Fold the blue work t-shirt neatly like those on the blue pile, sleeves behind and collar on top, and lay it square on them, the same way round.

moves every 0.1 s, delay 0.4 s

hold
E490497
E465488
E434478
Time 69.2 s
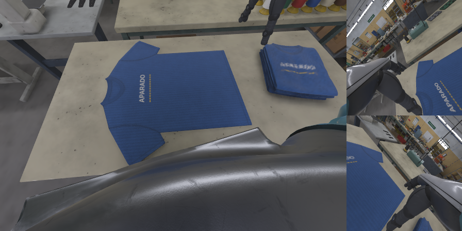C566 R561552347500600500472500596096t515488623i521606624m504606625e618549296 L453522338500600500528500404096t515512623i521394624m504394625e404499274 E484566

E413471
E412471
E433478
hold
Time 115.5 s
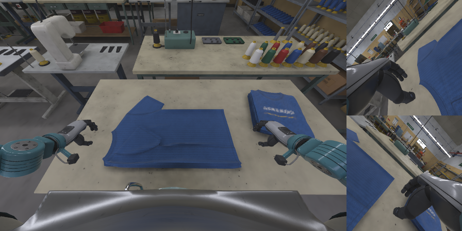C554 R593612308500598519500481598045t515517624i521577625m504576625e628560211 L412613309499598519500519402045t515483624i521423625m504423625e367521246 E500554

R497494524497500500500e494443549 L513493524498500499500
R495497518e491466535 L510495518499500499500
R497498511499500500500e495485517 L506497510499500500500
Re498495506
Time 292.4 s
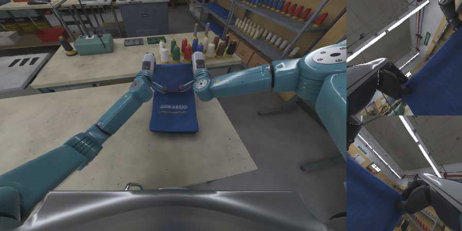C554 R526577387501556583501417556003t516532625i522549625m507550626e584536305 L476579388502555583499583445003t512469624i521453625m505450627e426591282 E500554

R500513488 L499513489
R500513488 L499513489e495505491
R500514488 L500513488
R500514488 L500514488
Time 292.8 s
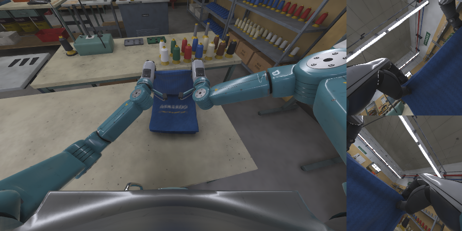C554 R526583381501556583501417556003t516532625i522549625m507550626e584539305 L476585382502555583499583445003t512469624i521453625m505450627e425595278 E500554

R500513488 L500513488
R500513487 L500513488
R500513488 L500513488
R500514488e503515496 L500513488
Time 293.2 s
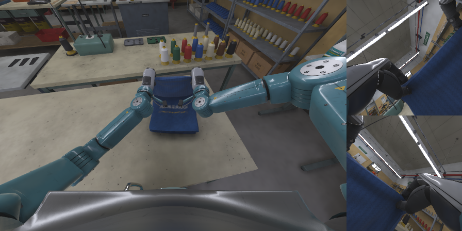C554 R526589376501556583501417556003t516532625i522549625m507550626e584542305 L476590377502555583499583445003t512469624i521453625m505450627e424597273 E500554

R499513487e503516496 L500513488
R500513487e501512497 L500512488
R500512488 L499512488
R499512488e502514496 L499512488
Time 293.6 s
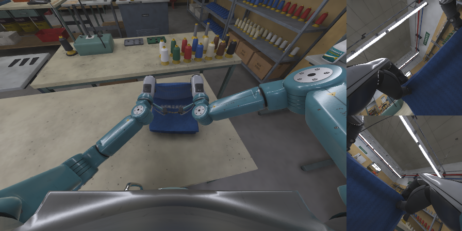C554 R526594371501556583500417556003t516532625i522549625m507550626e584547304 L476596372502555583499583445003t512469624i521453625m505450627e423600268 E500554

R499513487501500500500e504519494 L500512488
R500513487 L501512488
R500512487 L500512488
R500512487e502514494 L500513487
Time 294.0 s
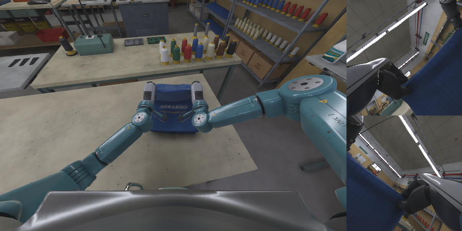C554 R526600365501556583500417556003t516532625i522549625m507550626e585552303 L475601367502555583499583445003t512469624i521453625m505450627e422603263 E500554

R500513487e504518491 L500512487501500500500
R501513487 L500512488
R501512487 L500512488
R500513487501500500500e501515493 L500512488
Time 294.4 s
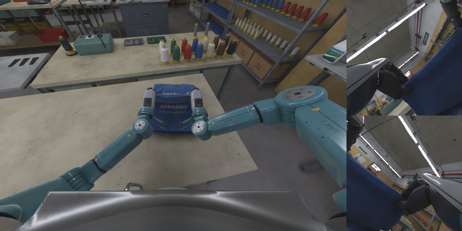C554 R526605360501555583501417555003t516532625i522549625m507550626e586559301 L475606362502555583499583445003t512469624i521453625m505450627e421604258 E500554

R499513488e502518490 L500512488
R500511489 L500510489
R500508491 L500509491
R500507493 L500507493
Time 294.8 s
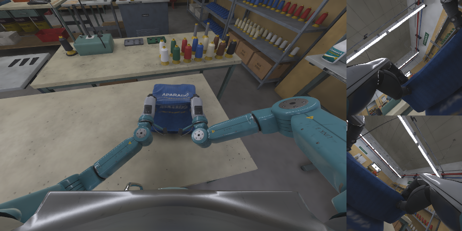C554 R526611354501555583501417555003t516532625i522549625m507550626e587565298 L475612357502555584499584445003t512469624i521453625m505450627e421606253 E500554

R500505495 L500505495
R500503497
L500501499
hold
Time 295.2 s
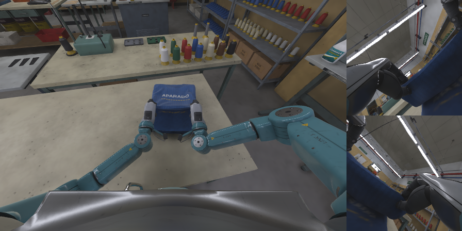C554 R526615350501555584501416555003t516532625i522549625m507550626e587571294 L475616352502555584499584445003t512469624i521453625m505450627e420607249 E500554

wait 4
R500501498 L500501499
R500502497e503506495 L500502497
R500503496e504509493 L500503496
R500504494e503508494 L500503495501500500500
R500505493e501506495 L500505493
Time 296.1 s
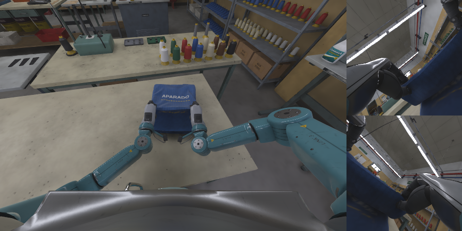C554 R526616349501555584501416555003t516532625i522549625m507550626e587572294 L475617351502555584499584445003t512469624i521453625m505450627e420607248 E500554

R500505492 L500506492
R500506491 L500506491
R500506491 L501506491
R500506491 L501505492
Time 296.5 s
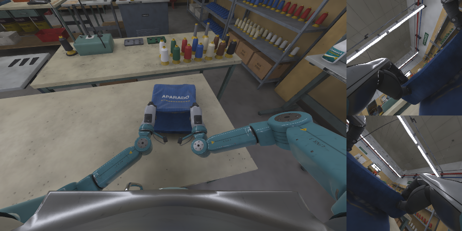C554 R526617347501555584501416555003t516532625i522549625m507550626e588575292 L475618350502554584499584446003t512469624i521453625m505450627e420607247 E500554

R500506491e501508494 L500505492
R500506492e501510492 L500506491
R500506492501500500500e502510491 L500506491
R501506491e501510491 L500505491
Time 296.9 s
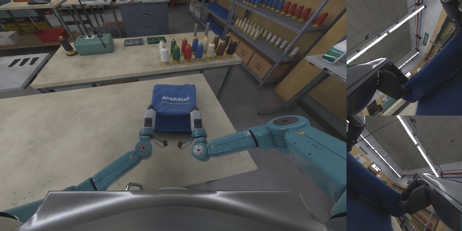C554 R526620344501555584501416555003t516532625i522549625m507550626e587577290 L476621346502554584499584446003t512469624i521453625m505450627e419607244 E500554

R501506491e502509491 L500506491
R500505491e501509491 L500505491501500500500
R500505491501500500500e501509491 L500505491
R500506491 L500505491
